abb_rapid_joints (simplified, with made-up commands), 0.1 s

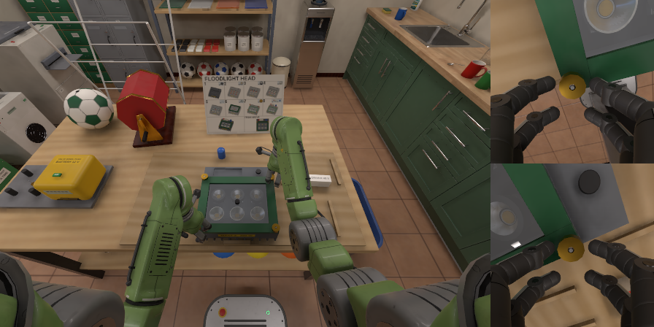R joints -9 17 26 73 110 160 143, 556 -120 121, 0 0 -100, 91 -41 0, 35, tips 18 -26 147, 18 25 147, -18 21 146, -18 -22 145. L joints -6 -68 95 78 131 133 -150, 338 170 120, 0 0 -100, -30 -95 0, 35, tips 19 25 147, 18 -26 147, -18 -21 146, -18 22 146. Torso joints 799. Base. Head 0 52. Camera 109 0 779, 62 0 -79, 0 -100 0
T_ROB_R: MoveAbsJ [-9.2,17.2,26.5,73.2,109.8,159.8,143.4], v10, fine, tool0;
T_ROB_R: g_MoveTo 34.5;
T_ROB_R: Set_thumb [18.5,-25.7,146.8];
T_ROB_R: Set_index [18.4,24.9,146.6];
T_ROB_R: Set_middle [-18.4,21.2,145.7];
T_ROB_R: Set_ring [-18.4,-21.5,145.4];
T_ROB_L: MoveAbsJ [-6.1,-67.7,95.2,77.6,131.3,132.7,-150.0], v10, fine, tool0;
T_ROB_L: g_MoveTo 34.6;
T_ROB_L: Set_thumb [18.5,25.1,146.5];
T_ROB_L: Set_index [18.4,-25.6,147.1];
T_ROB_L: Set_middle [-18.4,-21.5,145.6];
T_ROB_L: Set_ring [-18.4,21.9,145.9];
Set_torso [798.5];
Set_base [0.0,0.0,0.0];
Set_head [0.1,51.6];

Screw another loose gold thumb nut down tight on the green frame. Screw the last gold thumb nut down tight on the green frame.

T_ROB_R: MoveAbsJ [-9.1,17.0,27.7,71.8,112.1,157.2,133.6], v60, fine, tool0;
T_ROB_R: g_MoveTo 34.2;
T_ROB_R: Set_thumb [18.3,-25.2,147.0];
T_ROB_R: Set_middle [-18.4,24.6,146.0];
T_ROB_R: Set_ring [-18.4,-23.8,146.4];
T_ROB_L: MoveAbsJ [-7.0,-66.0,93.0,79.2,129.8,134.8,-138.6], v100, fine, tool0;
T_ROB_L: g_MoveTo 34.7;
T_ROB_L: Set_thumb [18.5,24.4,146.5];
T_ROB_L: Set_index [18.4,-25.9,147.0];
T_ROB_L: Set_middle [-18.4,-24.7,146.8];
T_ROB_L: Set_ring [-18.4,24.6,146.4];
Set_base [0.1,0.1,0.0];
